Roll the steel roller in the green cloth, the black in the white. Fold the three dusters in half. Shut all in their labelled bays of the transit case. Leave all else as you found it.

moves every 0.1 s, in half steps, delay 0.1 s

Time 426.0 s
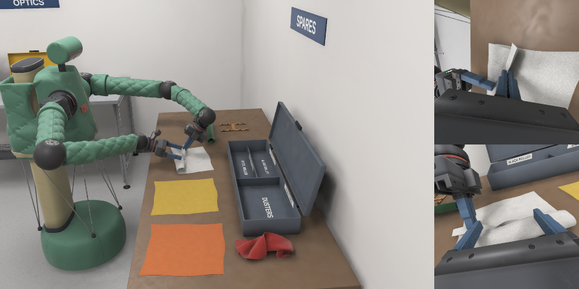C525 R451711683594533508508500400110e334658577 L452716706442581497581558505002e420666818

R491494502502486489500
R491496502501484487500
R491496502502486489500
R491498502503488490500
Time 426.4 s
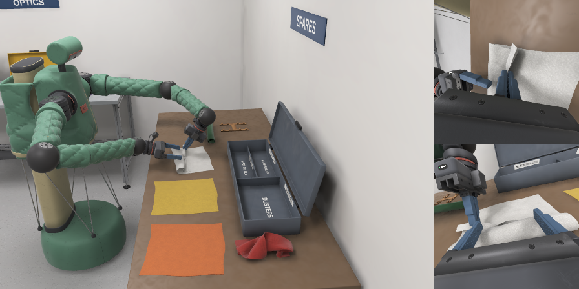C525 R450711683595525517518500402110e328660575 L452716706442581497581558505002e420666818

R491498502501492492500
R496500501499496496500
R498502501
R500504503
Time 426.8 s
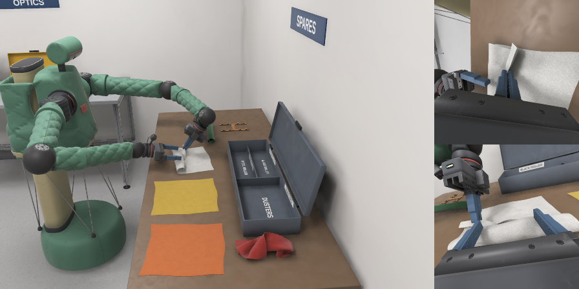C525 R449711683595521522522500403110e325661574 L452716706442581497581558505002e420667818

R498504501
R498504501
R498504501
hold
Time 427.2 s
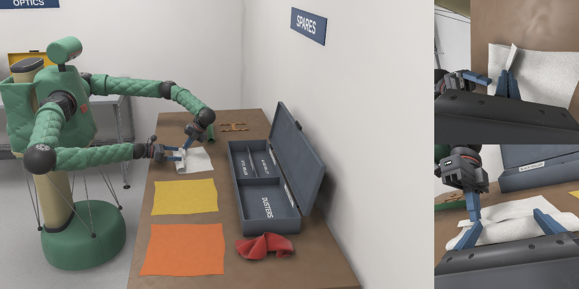C525 R449712683595521522523499403110e325661575 L452716706442581497581558505002e420666818

hold
L494498502
R497502502 L491498502
L488498501
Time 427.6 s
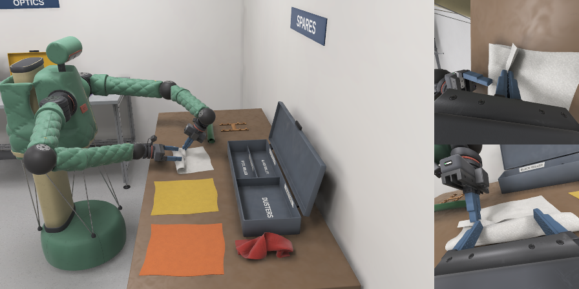C525 R449712683595520522523499403110e325661575 L452716706442581497581558505002e420667818

L488498501500500500525
L491498502
hold
hold
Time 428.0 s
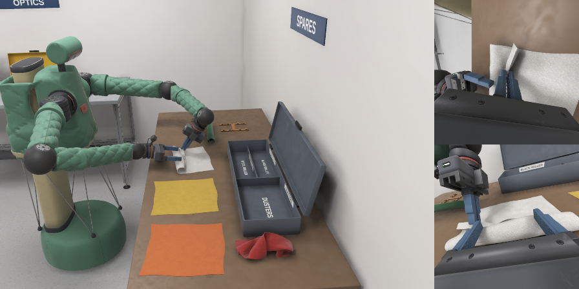C525 R449712683595520522523499403110e325661575 L450717706442581497581558505015e420667819

R498500501
hold
hold
hold
L504496502
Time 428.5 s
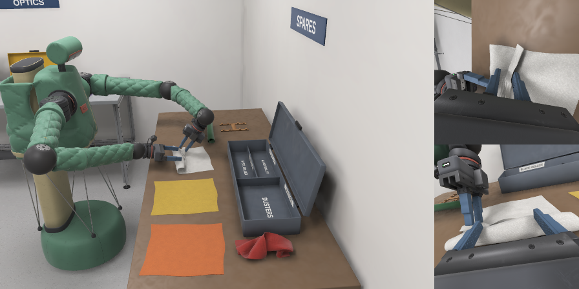C525 R449712683595520522523499403110e325661575 L450717706442581497581558505027e420667819

L511494505
L516492505
L520488507
L527484510500500497500
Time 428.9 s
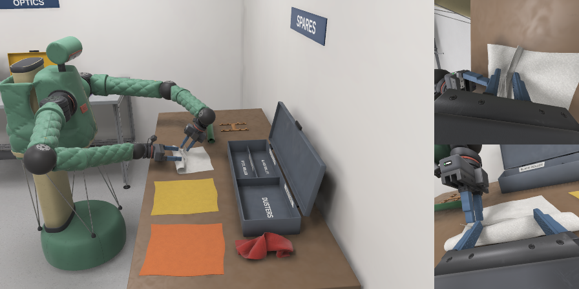C525 R449712683595520522523499403110e325661575 L452716706442581497581558505027e420667818

L534478512499500496503
R504502502 L535478511500500493500e500484473
R511504505501500504500 L538478512500500493500e499482471
R516504505 L538476512500500493500e499484468
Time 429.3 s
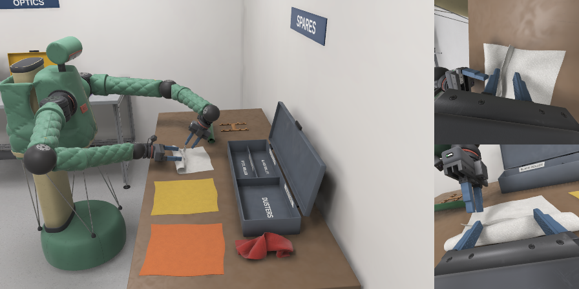C525 R449712683595520522523499403110e326661575 L459713708444583497583556505030e420664816

R516504505499500506500 L538476512500500493503
R518506507499500506500 L535480511501500492500
R519506506500500507500 L532480509
R519506506500500507500 L524482509501500494500
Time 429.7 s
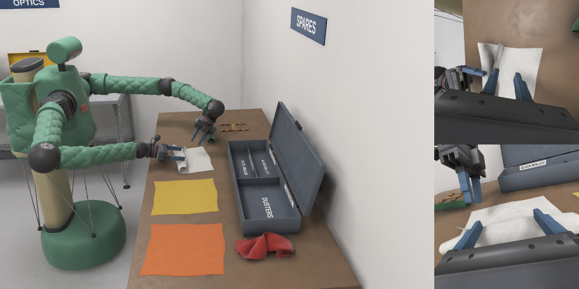C525 R454713684595523522523499403110e331660576 L469708710449586497586552505033e420659813

R519506506 L515488507
R519506506499500506500 L506492505
R521508505500500507500
R521508505500502507500
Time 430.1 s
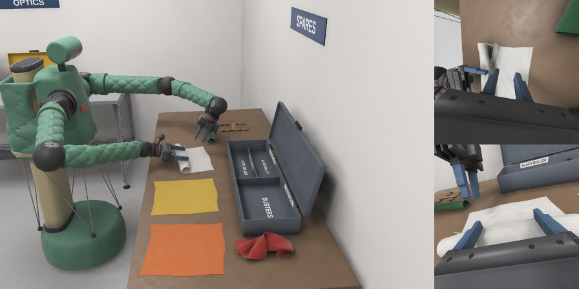C525 R458713685594526522523499403110e334660577 L472706711450587497586550505033e420658812

R522508506500502507500e535492511
R520508507e534490512 Le499508481
R519508506502500506500
R511508505
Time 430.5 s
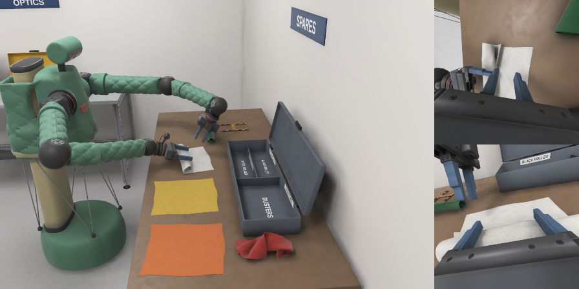C525 R463714686593529521523499403110e339658579 L472706711450587497586550505033e420658812

hold
R498504501
hold
hold
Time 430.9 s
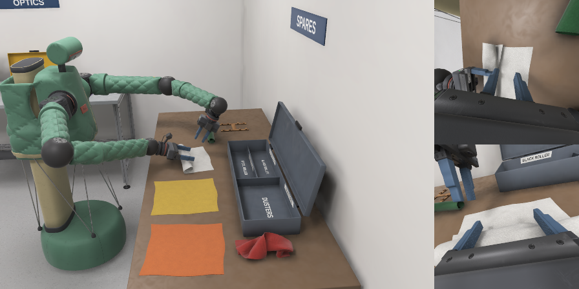C525 R464715686593531521523498403110e341657580 L472706711450587497586550505033e420658812

hold
L498498501
hold
L498498501
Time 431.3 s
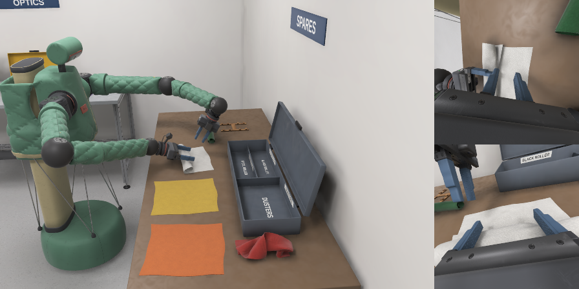C525 R464715686593531521523498403110e341657580 L472706711450587497586550505033e420658812

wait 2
R507504502502500503500
R516504505
R520506507504500505500
R520504507502500506500
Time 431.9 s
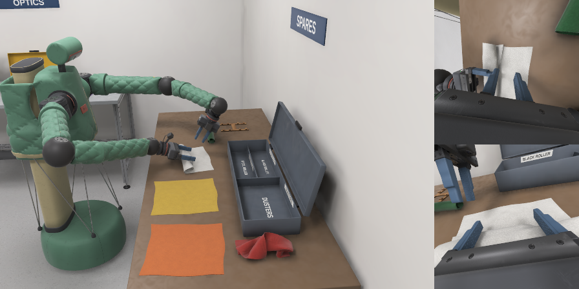C525 R466715687592532521523498403110e343657581 L472707711450587497586550505033e420658812

R519504506
R520504507501502504500
R519504506501502504500
R518504507501500504500
